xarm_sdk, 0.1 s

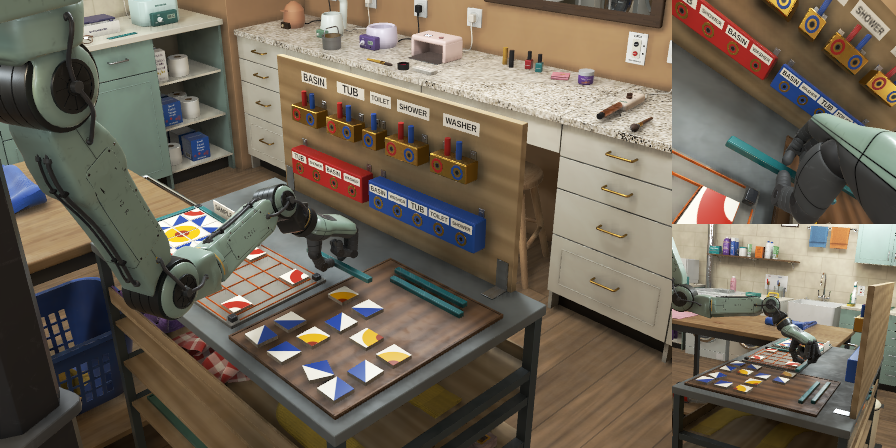R 726 -49 43, 15 -6 -99, 89 -43 17, 3, tips 22 41 129, 24 71 131, 8 54 76, -13 51 67. Base. Camera -563 -786 893, 78 44 -45, 48 -88 -4
arm.set_servo_cartesian([725.9, -48.6, 43.1, 170.5, -0.8, 64.2])
arm.set_gripper_position(19)
arm.move_thumb(22.1, 40.7, 128.8)
arm.move_index(24.0, 71.0, 130.8)
arm.move_middle(8.2, 53.7, 76.1)
arm.move_ring(-13.4, 51.4, 67.2)
base.move(0.0, 0.0, 0.0)

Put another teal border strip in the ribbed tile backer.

arm.set_servo_cartesian([731.0, 1.8, 43.3, 171.6, -0.9, 64.4])
arm.set_gripper_position(0)
arm.move_thumb(23.4, 51.6, 123.7)
arm.move_index(25.9, 60.8, 125.6)
arm.move_middle(8.2, 53.7, 76.0)
arm.move_ring(-13.3, 50.6, 67.7)
